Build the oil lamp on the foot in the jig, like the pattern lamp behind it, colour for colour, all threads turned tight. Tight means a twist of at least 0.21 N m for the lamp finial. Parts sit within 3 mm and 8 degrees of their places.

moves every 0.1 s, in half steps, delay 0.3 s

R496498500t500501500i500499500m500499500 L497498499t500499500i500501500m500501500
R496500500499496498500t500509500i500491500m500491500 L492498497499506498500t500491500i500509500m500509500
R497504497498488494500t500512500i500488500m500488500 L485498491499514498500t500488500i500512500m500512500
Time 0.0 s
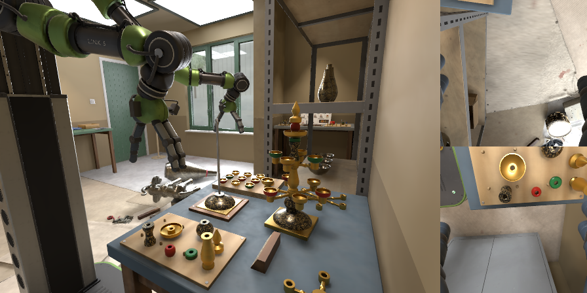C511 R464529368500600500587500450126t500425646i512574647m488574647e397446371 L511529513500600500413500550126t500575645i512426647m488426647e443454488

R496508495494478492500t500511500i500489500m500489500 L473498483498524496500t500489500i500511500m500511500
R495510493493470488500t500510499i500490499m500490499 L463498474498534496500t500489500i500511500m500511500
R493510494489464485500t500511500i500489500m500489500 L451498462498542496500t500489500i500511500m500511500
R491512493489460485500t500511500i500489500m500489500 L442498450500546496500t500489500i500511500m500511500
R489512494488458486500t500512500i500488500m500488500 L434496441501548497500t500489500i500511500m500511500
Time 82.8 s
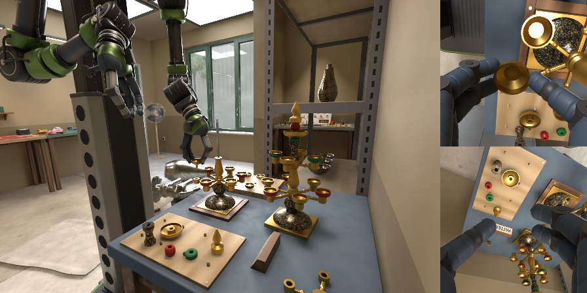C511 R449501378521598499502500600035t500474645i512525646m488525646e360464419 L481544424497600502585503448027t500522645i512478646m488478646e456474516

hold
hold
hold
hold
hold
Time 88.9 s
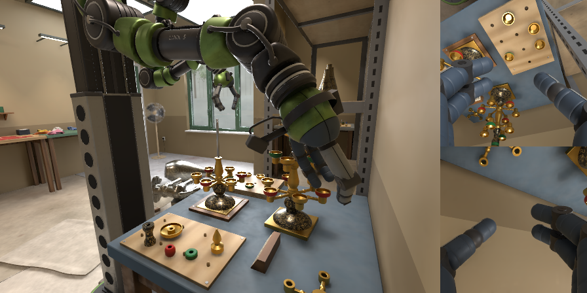C511 R544530325543588518489485598035t500474645i512525646m488525646e451456378 L510501478510598482588499548040t500529645i512472646m488472647e422464527

R506516500e481522501 L505514502e501502528
R506528500e481536501 L505528502e501516528
R504546500e481554501 L505544502e501532528
R504560500e481562501 L505558502e501542528
R504570500e483566501 L505568502e499546529
R506572498e485566500 L505570502e499546529
R506568498e483566501 L503566503e499546529
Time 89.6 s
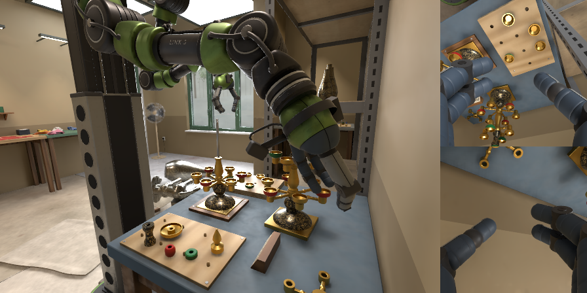C511 R544533325543588518489485598035t500474645i512525646m488525646e451458378 L510504478510598482588499548040t500529645i512472646m488472647e422467527

R506564498e483568501 L503562503e499546529
R504560500e479570502 L503558503e501548528
R504560500e480570504 L505558502e503548527
R504560500e481570501 L505558502e503548527
R504560500e481568501 L505558502e503548527
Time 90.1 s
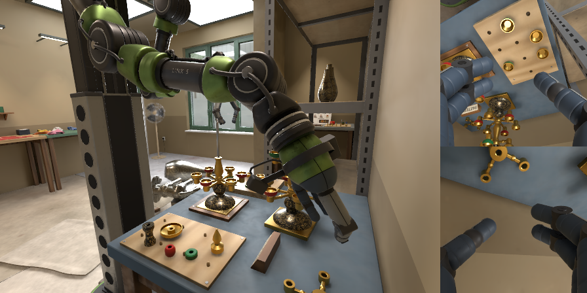C511 R544546325543588518489485598035t500474645i512525646m488525646e452469377 L510516478510598482588499547040t500529645i512472646m488472647e421478527

R504560500e481568501 L505558502e500548526
R504560500e481568501 L505560502e500548526
R504560500e481568501 L503558503e500548526
R506558500e481568501 L503558503e500548526
R506558500e481568501 L503556503e502548525
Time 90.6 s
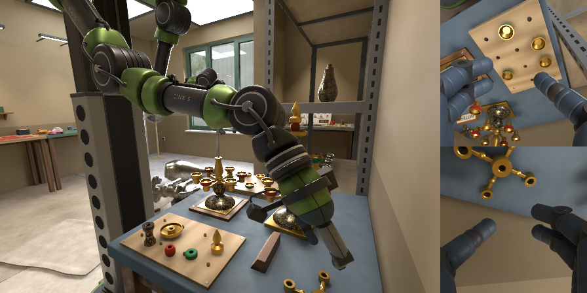C511 R544557325543588518489485598035t500474645i512525646m488525646e451480377 L510527478510598482588499547040t500529645i512472646m488472647e421489527

R506552498e480570504 L504552500e504550524
R504542498e480564504 L504540500e504544524
Re480546504 Le504526524
L503512503
hold
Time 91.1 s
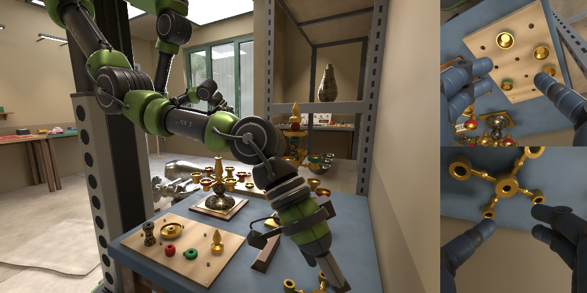C511 R544568325543588518489485598035t500474645i512525646m488525646e451493377 L510539478510598482588499547040t500529645i512472646m488472647e422502527

hold
hold
R505530502
R506550504
R506562504
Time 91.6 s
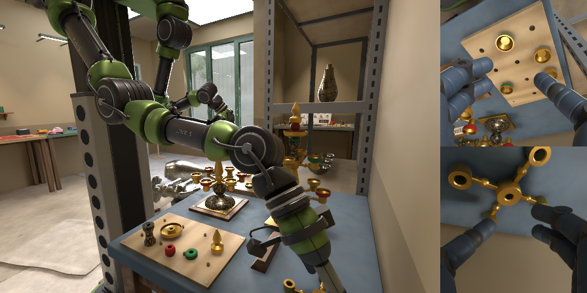C511 R544570325543588518489485598035t500474645i512525646m488525646e451496378 L510540478510598482588499547040t500529645i512472646m488472647e422504527

R507556501
R506540500
R506524498
hold
Rt500503501i500496500m500496500
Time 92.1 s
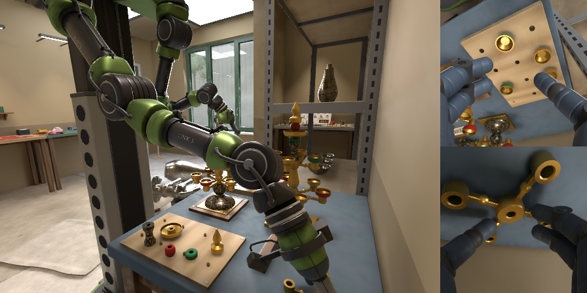C511 R544577326543588518489485598035t500474645i512525646m488525646e453493376 L510540478510598482588499547040t500529645i512472646m488472647e422504527

Rt500510501i500488500m500488500
R504512500503502501500t500510501
Rt500511500i500495500m500489500
Rt500504498i500496498m500499499
Rt500510494i500490495m500497497
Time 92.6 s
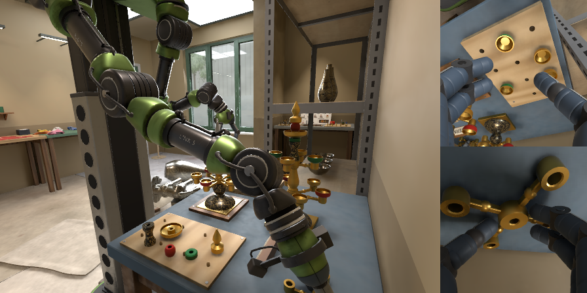C511 R544578325543588518489486598028t500477645i512522647m488522647e455492375 L510540479510598482588499547040t500529645i512472646m488472647e422504527

Rt500514493i500485494m500495496
L505504502
Rt500514495i500483495m500494498
Rt500514495i500482495m500496499
Rm500498500
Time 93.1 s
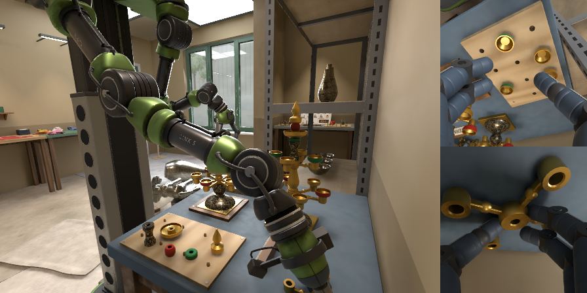C511 R544579325544588518489485598018t500482644i512522646m488512644e455492375 L510540478510598482588499547040t500529645i512472646m488472647e422504527

Ri500481494
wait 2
R504502500e480512504 L505498502
R504490500e480500504 L505486502e501476523
R504474500e480484504 L505470502e501460523
R506456498t500511496i500482494m500501500e480470504 L503454503e501446523
R506440498t500512496i500480494m500499500e476464506 L503440503e502440525
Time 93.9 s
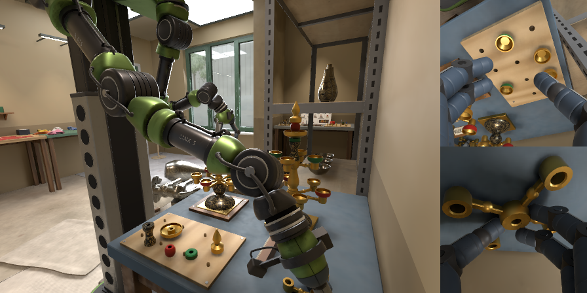C511 R544579326543588519490484598015t500483644i512522647m488508643e455491375 L510540478510598482588499547040t500529645i512472646m488472647e422504527

R506434498t500513495i500480493e474464506 L503436503e504438524
R504438500i500479492m500498499e476462506 L503438503e504438524
R504444500e478460505 L503444503e502436525
R504448500e482458503 L505446502e502436525
R506448498e481456501 L505448502e502436525
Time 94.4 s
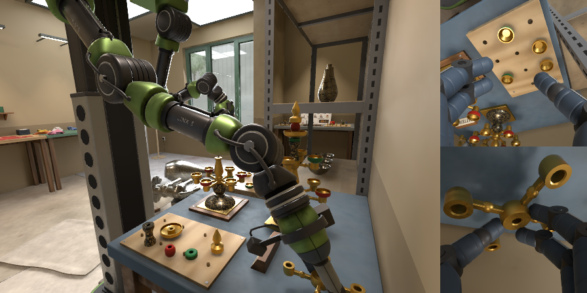C511 R544567326543588518490485598015t500483644i512522647m488508643e454482376 L510528478510598482588499547040t500529645i512472646m488472647e422493527

R506450498e483456501 L505450502e500436526
R506450498e483456501 L503450503e500436526
R506448500e481458501 L503448503e500436526
R506450500e481458501 L503448503e501436528
R506450500e481458501 L505450502e501436528
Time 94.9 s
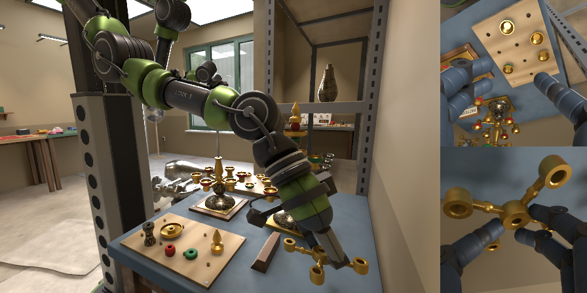C511 R544557326543588518489485598015t500483644i512522647m488508643e454473376 L510518478510598482588499547040t500529645i512472646m488472647e422484527

R506452500e481458501 L505450502e501436528
R506450498i500478492m500500501e481458501 L505450502e501436528
R506456498e483456501 L505454502e501436528
R506466498e486456497 L505464502e499438529
R506480500e487472499 Le499454529
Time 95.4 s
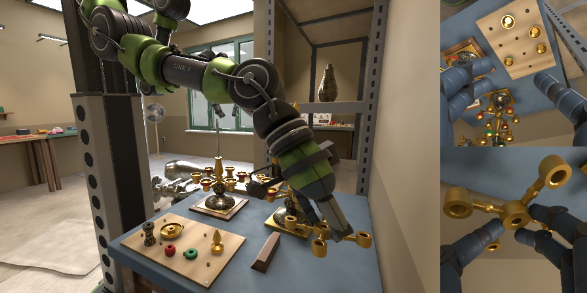C511 R544546326543588518490485598015t500483644i512522647m488508643e454462376 L510507478510598482588499547040t500529645i512472646m488472647e422473527

R506492500 L503492503
hold
hold
hold
hold
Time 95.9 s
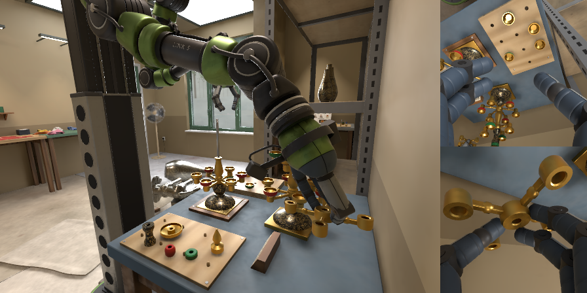C511 R544539326543588518489485598015t500483644i512522647m488507643e455452375 L510501478510598482588499548040t500529645i512472646m488472647e422464527

R493488525
R479472552500498500500
R462456585
R453444604502498499500
R448436615
R448434615504498498500
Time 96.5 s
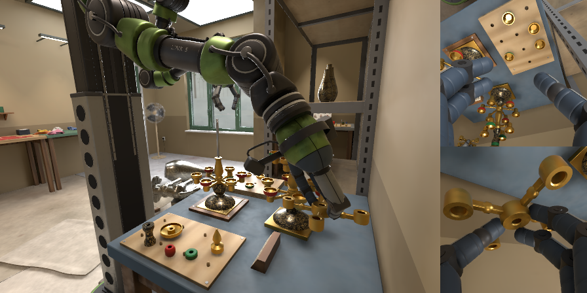C511 R543538328543588518489485598015t500483644i512522647m488507643e451456379 L510501478510598482588499548040t500529645i512472646m488472647e422464527

R448434615
R449436617 L507504501
R449436617502498499500
R449434617504498498500
R449434617
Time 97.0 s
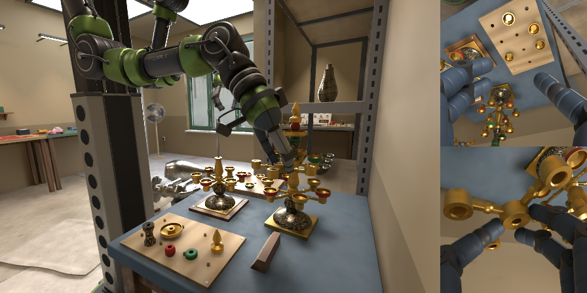C511 R532526350544588520488484598015t500483644i512522647m488507643e431469394 L510500479510598482588499548040t500529645i512472646m488472647e422464527

R449434617504498498500
R449438617t500513496i500477491
R448444619502498499500
R447452622502496499500
R446460625504496498500
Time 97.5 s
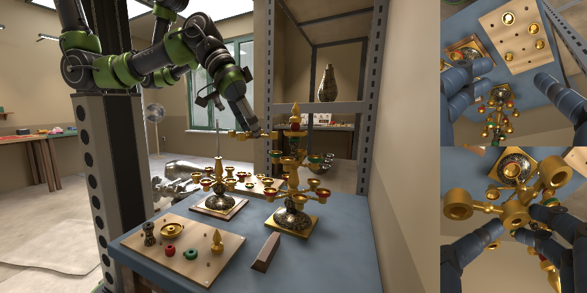C511 R520512373544587521487483598015t500483644i512522647m488507643e416474404 L510501478510598482588499547040t500529645i512472646m488472647e422464527

R445470627
R444482625
R450490614
R459496595
R474500563503498501500
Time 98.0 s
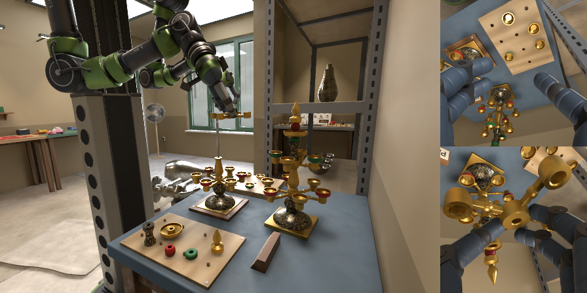C511 R509503397545586523486482597015t500483645i512522647m488507643e402475408 L510501478510598482588499547040t500529645i512472646m488472647e422464527

hold
hold
hold
hold
hold
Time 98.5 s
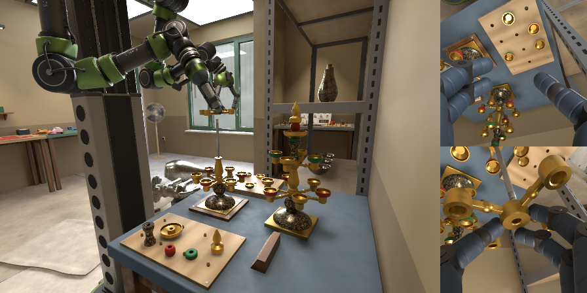C511 R500501414545586524485481597015t500483645i512522647m488507643e395475407 L510500479510598482588499547040t500529645i512472646m488472647e422464527

hold
hold
R503500503
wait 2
R503502503
hold
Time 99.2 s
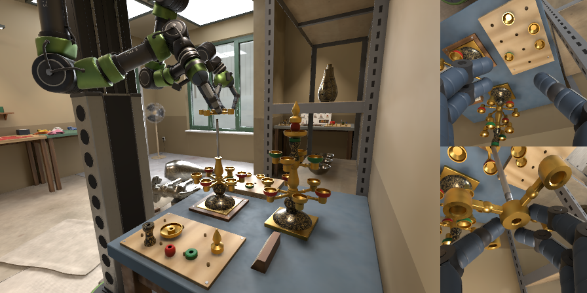C511 R500501415544586524485481597015t500483645i512522647m488507643e395475407 L510500478510598482588499547040t500529645i512472646m488472647e422464527

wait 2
R506516500500502500500
R508530499498504501500
R506540500
R504546500
R504560500
R504580500
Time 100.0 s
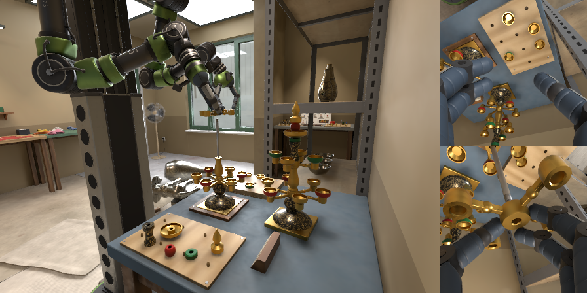C511 R500502415545586524485481597015t500483645i512522647m488507643e395475407 L510500478510598482588499547040t500529645i512472646m488472647e422464527

R503602501
R503618501
R503618501t500513495i500477490m500501501
R503606501
R503582501
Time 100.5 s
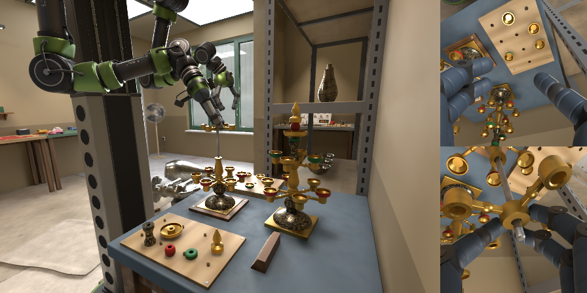C511 R501515415545586523486481597015t500483645i512522647m488507643e393474407 L510500478510598482588499547040t500529645i512472646m488472647e422464527

R503556501
R502534499
hold
hold
R503504501
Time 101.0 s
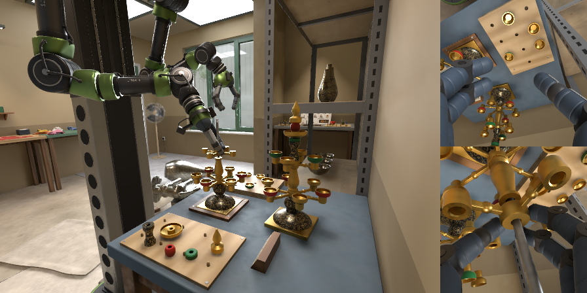C511 R501534415545586523486481597015t500483645i512522647m488508644e393474406 L510501478510598482588499548040t500529645i512472646m488472647e422464527

hold
hold
Rt500506498i500488496 L505538496502504504500
R503502501t500499500i500499500 L505574491506508504500
Rt500498500i500501500m500502500 L505612485509512505500
R504500500t500498500i500503500m500503500 L504632483510514504500
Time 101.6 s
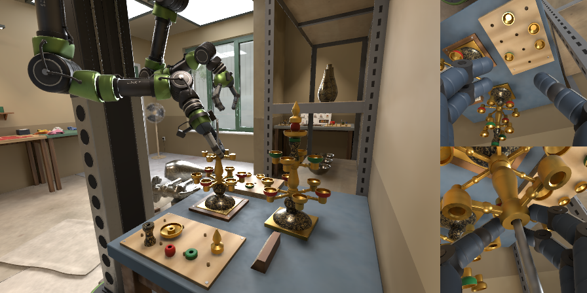C511 R501536415545586523486481597015t500483645i512522647m488508644e393474407 L510500478510598482588499547040t500529645i512472646m488472647e422464527

R504500500t500497500i500503500m500505500 L503646481511516506500
R504496500t500493500i500506499m500512501 L503650481511516506500
R503474501m500513502 L503652481511518506500
R497454497499498503500i500501500m500511502 L502652480513518505500
R464456482494492507500i500498500m500507501 L502652480513518505500
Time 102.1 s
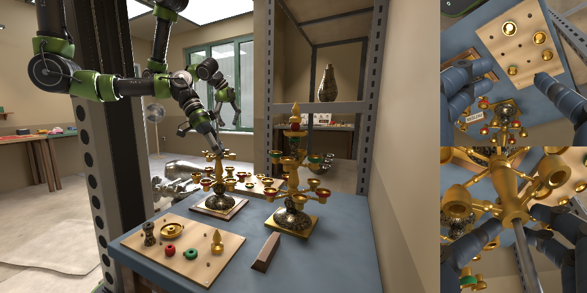C511 R501535415545586523486481597021t500480645i512525647m488510644e393474407 L510520476506599487591499541040t500529645i512472646m488472647e426465528

R428474463488484514500t500501500i500496500m500503501 L502648480513518505500
R399496445484478520500t500503499i500499499m500499500 L503634481510516504500
R389512432483474522500t500508498i500496499m500495499 L503612486509512505500
R391530422481472523500t500502500i500498500m500499500 L503576492
R401544413480472524500t500498501m500502501 L503542497
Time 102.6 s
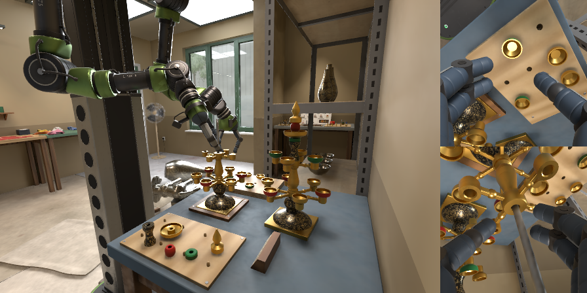C511 R496529413541588522484483597035t500474645i512527647m488524646e389474406 L510550471501600496596500529040t500529645i512472646m488472647e435469524

R416562407479472522500
R431572403479474522500
R441582399479474522500m500501500
R444586398479474522500
R448588396481474521500
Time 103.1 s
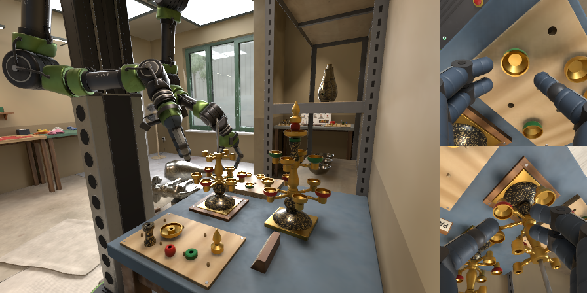C511 R475534397524596517467492594031t500476645i512524646m488524647e374471410 L510564469499600500597501524040t500529645i512472646m488472647e441472520

R449588400481476521500
R456580410482478518500
R463566427485482517500
R477544451489488511500
hold
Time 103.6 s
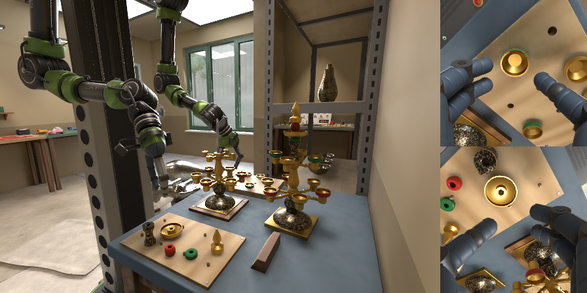C511 R463550376507599507452497587032t500475645i512524646m488524647e377471418 L510564469499600500597501524040t500529645i512472646m488472647e441472520

hold
hold
hold
hold
L505524502500502500500
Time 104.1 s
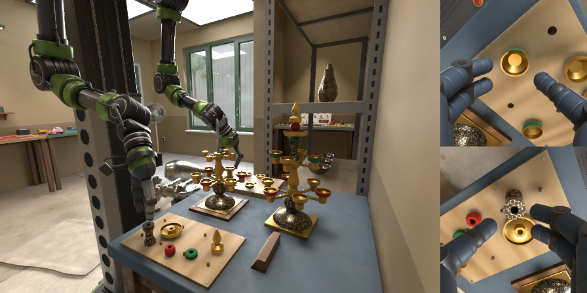C511 R457559366500600501445499583032t500475645i512524646m488524647e381472420 L510564469499600500597501524040t500529645i512472646m488472647e441472520

L508544503
L508556503
L505554502t500497500i500504500m500504500
L504540500t500490500i500511500m500511500
L504524500t500497500i500503500m500503500
Lt500499500i500502500m500502500
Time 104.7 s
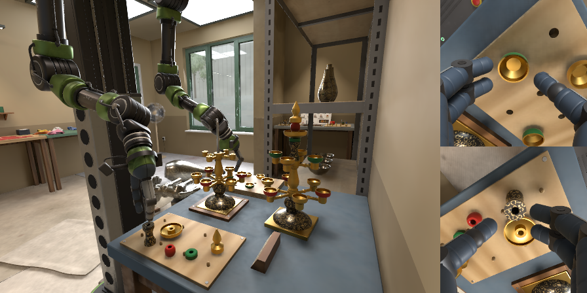C511 R457559366500600500445500583032t500475645i512524646m488524647e381472420 L510569470499600500597501524040t500529645i512472646m488472647e443472518

L503510503502500499500t500498499i500502499m500502499
Lt500492498i500507498m500507498
L503506501t500487496i500510497m500510497
Lt500487496i500510497m500510497
hold
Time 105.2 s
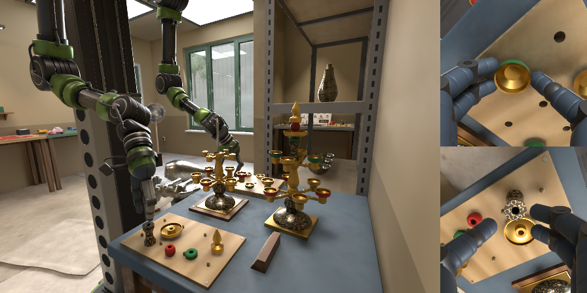C511 R457559366500600500445500583032t500475645i512524646m488524647e381472420 L511574470500600500597500524031t500525645i512477647m488477647e445473517

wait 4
L502506504
hold
hold
hold
L503474501
L498444496
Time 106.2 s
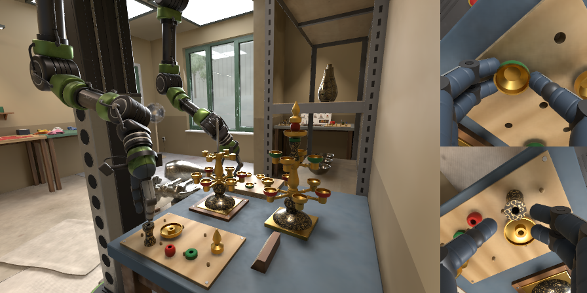C511 R457559366500600500445500583032t500475645i512524646m488524647e381472420 L510574470500600500597500523027t500522644i512479646m488479646e445473517

L480424472498504501500
L455422443498506501500
L436426420499508503500
L427428409499510503500
L423428404499510503500
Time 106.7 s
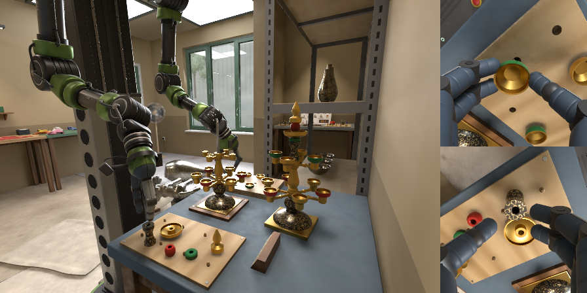C511 R457559366500600500445500583032t500475645i512524646m488524647e381472420 L509565468500600500597500523027t500522644i512479646m488479646e443472520

L421428403499510503500
L420428401499510503500
L420426401500510504500
L420426401500510504500
L420426401500510504500
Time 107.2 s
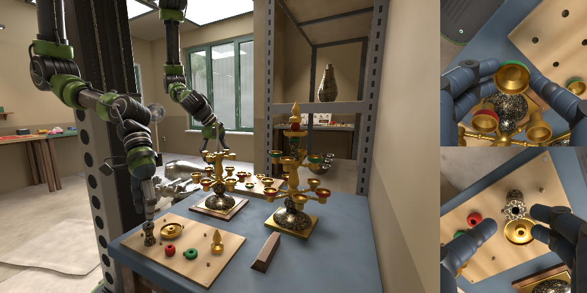C511 R457559366500600500445500583032t500475645i512524646m488524647e381472420 L494550450500600500599500516027t500522644i512479646m488479646e449472525

L423426398500510504500
L435428395499512503500
L469434389499514503500
L510442390501514502500
L560460399502514504500
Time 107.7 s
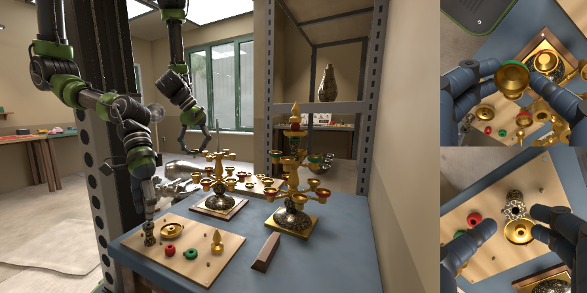C511 R457559366500600500445500583032t500475645i512524646m488524647e381472420 L477535430499600500600501510027t500522644i512479646m488479646e457474517

L596476414500512504500
L609490435499510503500
L601498451
R503504503 L570500471
L540502486500502500500
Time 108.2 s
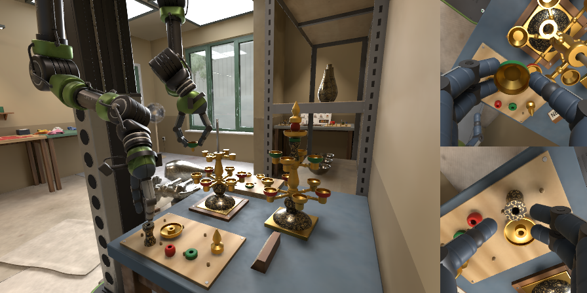C511 R457559366500600500445500583032t500475645i512524646m488524647e381472420 L483526410497600500600503500027t500522644i512479646m488479646e459475498

hold
hold
hold
hold
hold
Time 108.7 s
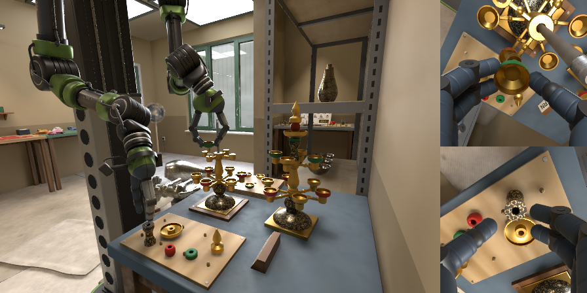C511 R457559366500600500445500583032t500475645i512524646m488524647e381472420 L494525405496600500600504498027t500522644i512479646m488479646e462474490

hold
hold
L504502498
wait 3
L503518501498500496500
L503532501500500494500
L503542501
L503540503
